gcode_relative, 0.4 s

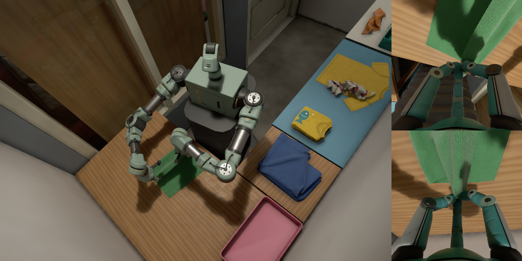R 579 -161 898, -1 -3 -100, 80 61 -3, 1, tips 0 -8 145, 15 7 145, 0 1 145. L 361 -45 938, -3 -6 -100, 62 -78 3, 4, tips 0 19 144, 5 3 146, -5 2 146. Base. Camera 674 439 2204, -32 -35 -88, -50 85 -16

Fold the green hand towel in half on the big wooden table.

T1 G91 G1 X-9.3 Y-25.8 Z24.0 A-1.0 B0.4 C0.0 S27.1
T2 G91 G1 X-11.8 Y-32.9 Z32.3 A-2.2 B1.0 C0.0 S30.3
